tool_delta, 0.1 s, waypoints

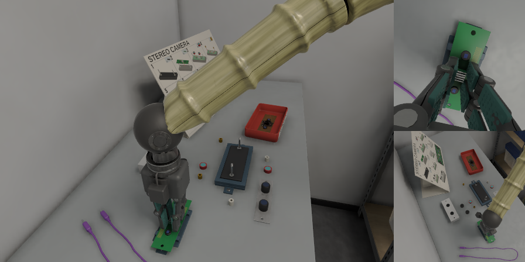R -77 464 381, 0 100 0, 96 0 -29, 15. Camera 498, -3 54 84, 100 5 0

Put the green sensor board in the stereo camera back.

R500500490500500500494
